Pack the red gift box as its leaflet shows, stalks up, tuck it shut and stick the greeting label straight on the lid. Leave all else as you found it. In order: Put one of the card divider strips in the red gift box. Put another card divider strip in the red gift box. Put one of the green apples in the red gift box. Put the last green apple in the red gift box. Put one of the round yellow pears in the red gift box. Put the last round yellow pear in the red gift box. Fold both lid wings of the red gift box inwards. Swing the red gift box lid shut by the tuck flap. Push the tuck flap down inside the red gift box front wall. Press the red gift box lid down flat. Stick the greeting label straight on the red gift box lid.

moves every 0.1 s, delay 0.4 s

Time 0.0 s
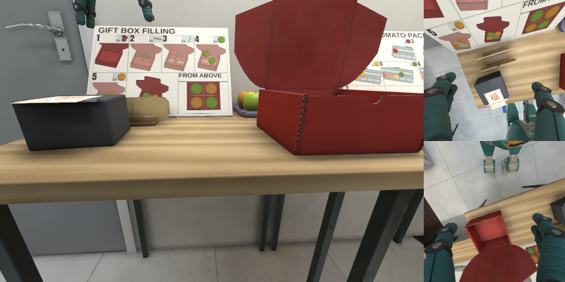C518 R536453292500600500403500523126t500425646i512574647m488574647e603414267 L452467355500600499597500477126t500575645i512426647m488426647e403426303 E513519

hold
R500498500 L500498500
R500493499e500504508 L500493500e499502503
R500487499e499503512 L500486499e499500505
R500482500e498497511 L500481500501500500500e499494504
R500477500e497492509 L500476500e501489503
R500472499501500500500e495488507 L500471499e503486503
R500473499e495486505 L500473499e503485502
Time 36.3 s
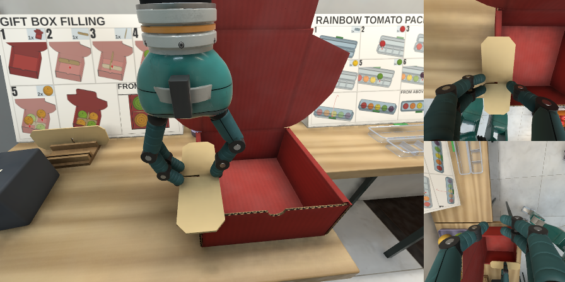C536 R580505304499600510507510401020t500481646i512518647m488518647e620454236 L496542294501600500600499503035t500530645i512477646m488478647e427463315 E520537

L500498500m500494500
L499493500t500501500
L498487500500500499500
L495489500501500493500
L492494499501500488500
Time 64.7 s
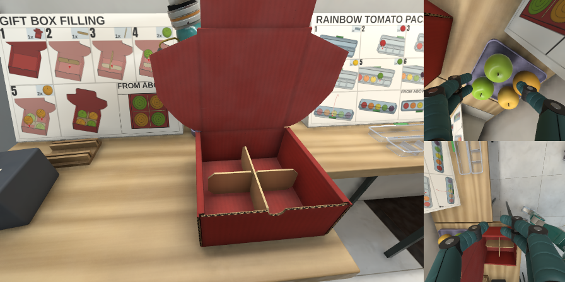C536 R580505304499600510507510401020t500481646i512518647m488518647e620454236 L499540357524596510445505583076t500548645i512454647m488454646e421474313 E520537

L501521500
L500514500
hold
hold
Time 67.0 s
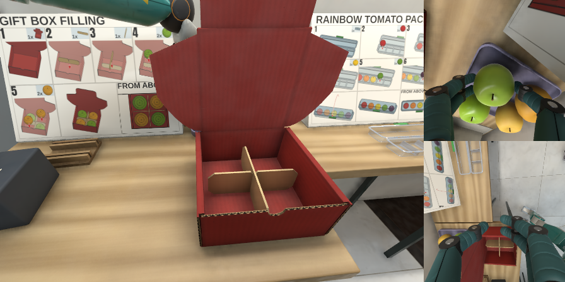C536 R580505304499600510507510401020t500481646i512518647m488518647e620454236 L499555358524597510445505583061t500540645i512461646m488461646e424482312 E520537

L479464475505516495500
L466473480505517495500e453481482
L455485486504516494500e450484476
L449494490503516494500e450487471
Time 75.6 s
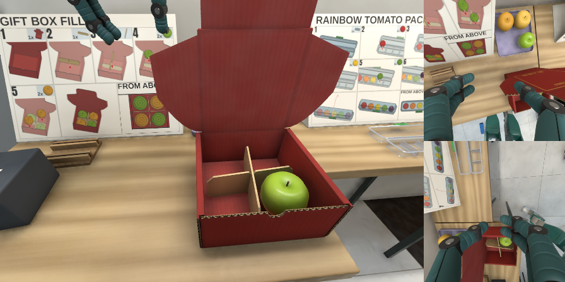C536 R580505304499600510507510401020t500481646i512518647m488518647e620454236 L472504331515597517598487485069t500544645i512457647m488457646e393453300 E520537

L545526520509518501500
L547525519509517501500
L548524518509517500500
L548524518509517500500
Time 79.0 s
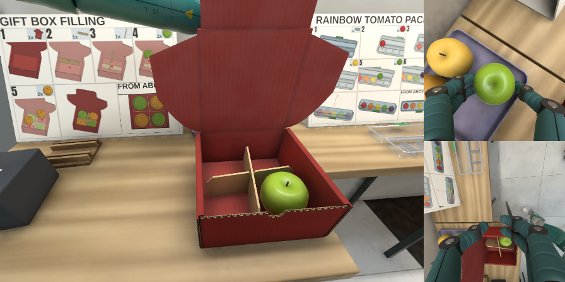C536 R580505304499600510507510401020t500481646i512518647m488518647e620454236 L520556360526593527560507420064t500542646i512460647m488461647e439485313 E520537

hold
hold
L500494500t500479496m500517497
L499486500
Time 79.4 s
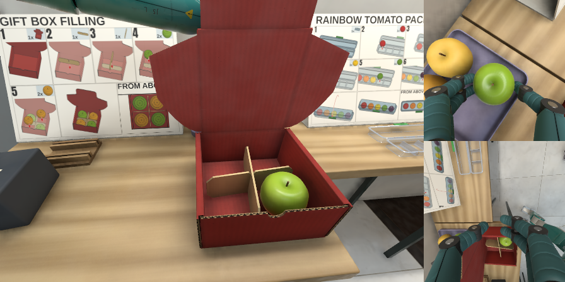C536 R580505304499600510507510401020t500481646i512518647m488518647e620454236 L520556360526593527560507420061t500540645i512461646m488462646e439485313 E520537

L499474500
L497465500500498500500
L491460501502492499500
L482459500502486499500
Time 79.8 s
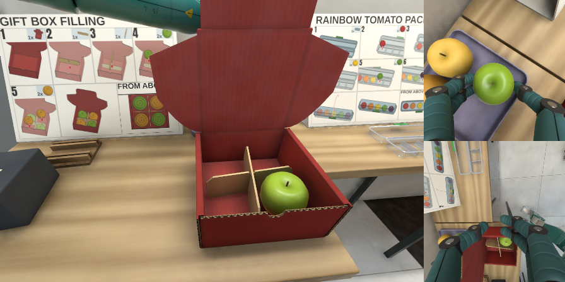C536 R580505304499600510507510401020t500481646i512518647m488518647e620454236 L519555360526593527560507420060t500539645i512461647m488462647e439484313 E520537

L473461495500483500500
L468465489497482500500
L464468484495482499500
L462469482494482499500
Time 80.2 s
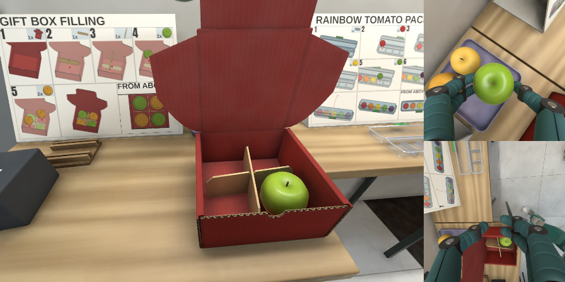C536 R580505304499600510507510401020t500481646i512518647m488518647e620454236 L518542361525592530564507423060t500539645i512461647m488462647e435477314 E520537

L461470481493482500500
L461471480493482500500
L461473479493482499500
L461476478493483500500
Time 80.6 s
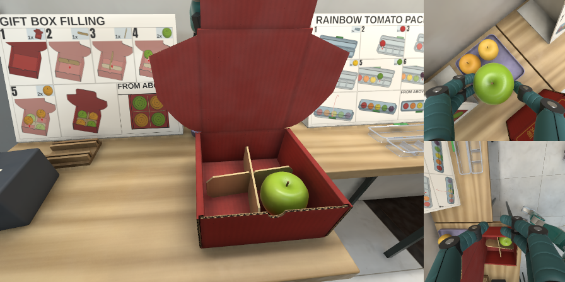C536 R580505304499600510507510401020t500481646i512518647m488518647e620454236 L504526357518593533582505442060t500539645i512461647m488462647e423469314 E520537

L460479475495485502500
L460481472498486505500
L460486469500487507500e476481484
L461490466501488508500
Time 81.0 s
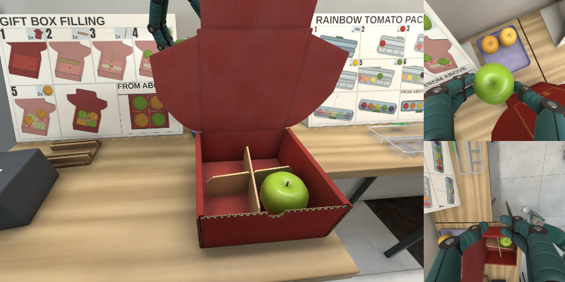C536 R580505304499600510507510401020t500481646i512518647m488518647e620454236 L488514348511595529594499466060t500539645i512461647m488462647e410461310 E520537

L465496461501488509500
L473501458500487509500
L489508459499484506500
L506513461497482502500
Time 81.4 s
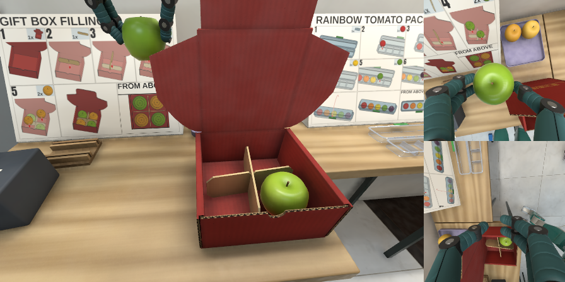C536 R580505304499600510507510401020t500481646i512518647m488518647e620454236 L470506336500596527599504486060t500539645i512461647m488462647e398453304 E520537

L521519463496482500500
L530521465497482499500e540516525
L536523467497482499500e547512525
L537523472497482499500e549508521
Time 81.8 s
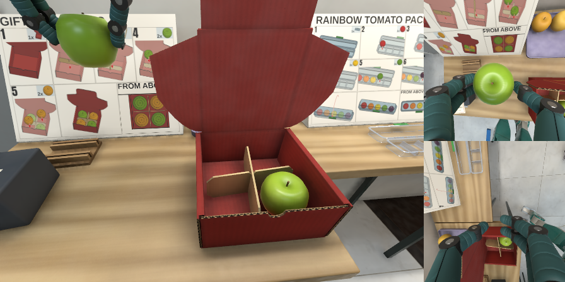C536 R580505304499600510507510401020t500481646i512518647m488518647e620454236 L459506320484595527599515507060t500539645i512461647m488462647e394451300 E520537

L539523482499482499500e550510517
L540522491502482499500e551505513
L541521502505483501500e551504509
L541519512507484502500e551508505
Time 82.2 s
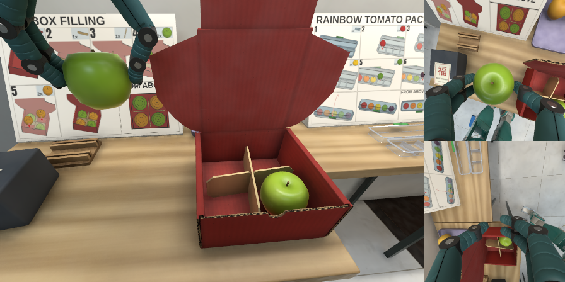C536 R580505304499600510507510401020t500481646i512518647m488518647e620454236 L468513306479596520595514529060t500539645i512461647m488462647e410456310 E520537

L542518518508484502500e550504501
L541518521508484502500e549500498
L535514521508487501500e540500496
L526512516506491501500
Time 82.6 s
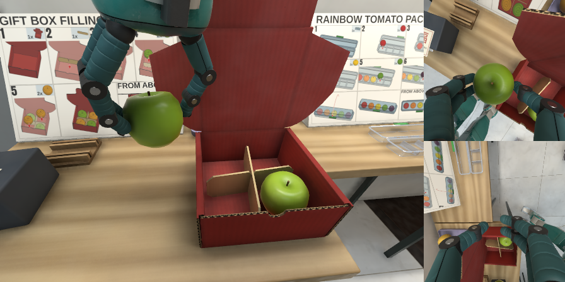C536 R580505304499600510507510401020t500481646i512518647m488518647e620454236 L487524300475596515582513555060t500539645i512461647m488462647e432459316 E520537

L515506509504495500500
L507502504502497500500
hold
hold
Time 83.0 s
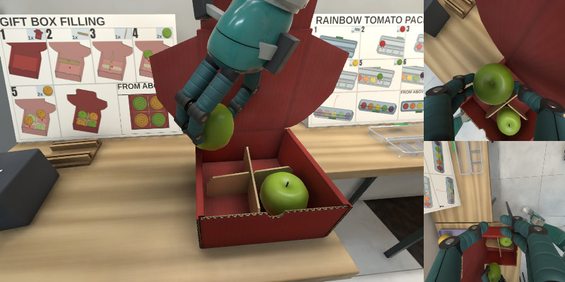C536 R580505304499600510507510401020t500481646i512518647m488518647e620454236 L504532308467593519567509574060t500539645i512461647m488462647e453461315 E520537

hold
L501511502
L501523504500501500500
L501530503
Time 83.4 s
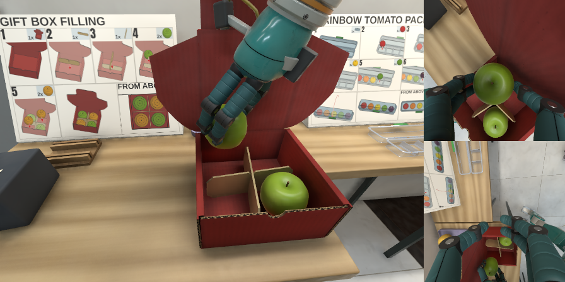C536 R580505304499600510507510401020t500481646i512518647m488518647e620454236 L508534311465592520563506578060t500539645i512461647m488462647e458462314 E520537

L502529502
L501527500500500499500
L500523500
L500519500
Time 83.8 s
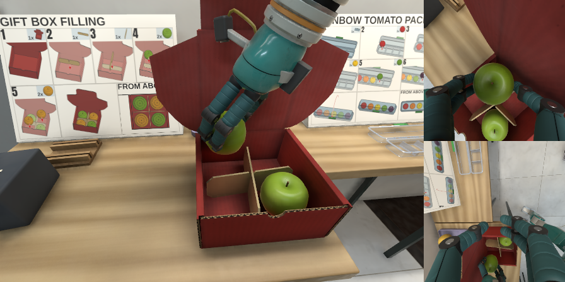C536 R580505304499600510507510401020t500481646i512518647m488518647e620454236 L508539312465592520563507577060t500539645i512461647m488462647e458465314 E520537

L500513500
L500507499
hold
hold
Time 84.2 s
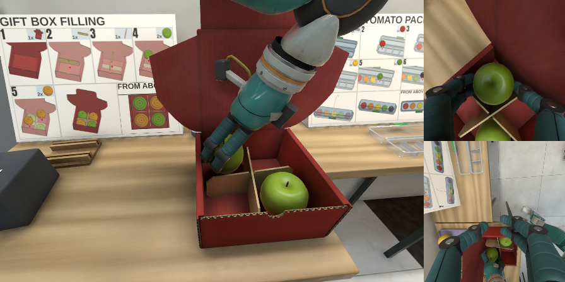C536 R580505304499600510507510401020t500481646i512518647m488518647e620454236 L509549312466592520563506577060t500539645i512461647m488462647e459472313 E520537

hold
Lt500484498i500512498m500513498
Lt500495500i500504500m500504500
Lt500501500i500499500m500499500
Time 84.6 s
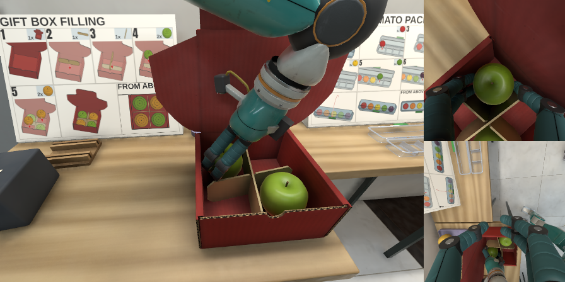C536 R580505304499600510507510401020t500481646i512518647m488518647e620454236 L509554312466592520563506577060t500539645i512462647m488462647e460474313 E520537

Lt500502500i500498500m500498500
Lt500503500i500496500m500497500
Lm500497500
hold
Li500497500
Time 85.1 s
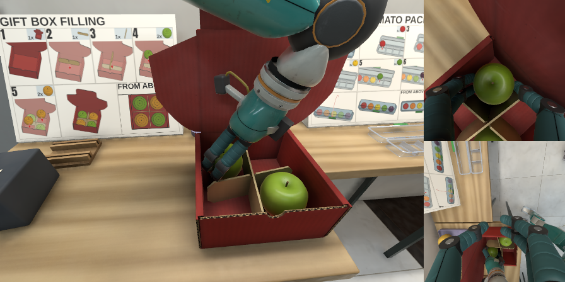C536 R580505304499600510507510401020t500481646i512518647m488518647e620454236 L509554312466592520563506577062t500541646i512461647m488461647e460474313 E520537

Li500496500
L499499500
L499497500
L500489500t500501499i500496499
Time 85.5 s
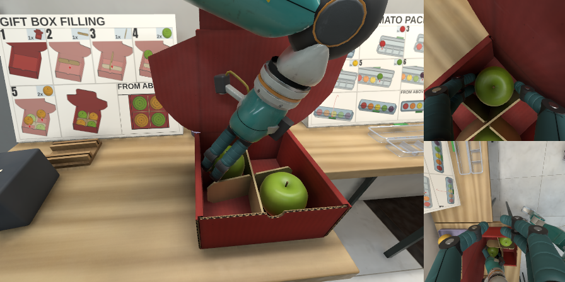C536 R580505304499600510507510401020t500481646i512518647m488518647e620454236 L509554312466592521563506577067t500543646i512459647m488458647e460474313 E520537

L500480499
L500471495
L498466491500499500500i500501500
L489461485500496498500t500500501
L478458481501493495500
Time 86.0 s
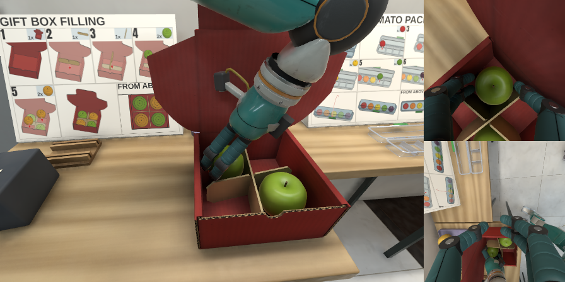C536 R580505304499600510507510401020t500481646i512518647m488518647e620454236 L509552312466592521563506577069t500543645i512457647m488458647e460473313 E520537

L469459480502491493500
L465461480502489492500i500501500
L464462480502488492500
L465461483502488492500e458473496
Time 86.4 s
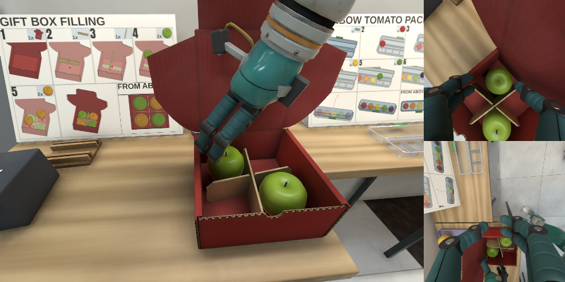C536 R580505304499600510507510401020t500481646i512518647m488518647e620454236 L508540309467592520563505578070t500544645i512456646m488458647e456465314 E520537

L468459494501487492500e454471492
L472457508499486492500
L479459524498485493500
L486464537497486493500
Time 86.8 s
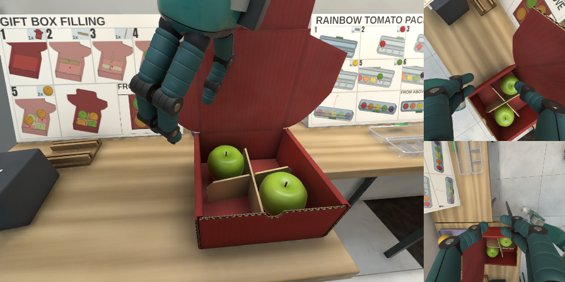C536 R580505304499600510507510401020t500481646i512518647m488518647e620454236 L495523301475595520551496586070t500544646i512457647m488458647e439455316 E520537

L493473546497486493500
L498481551498486492500
L505494553500488490500
L509504553501490489500
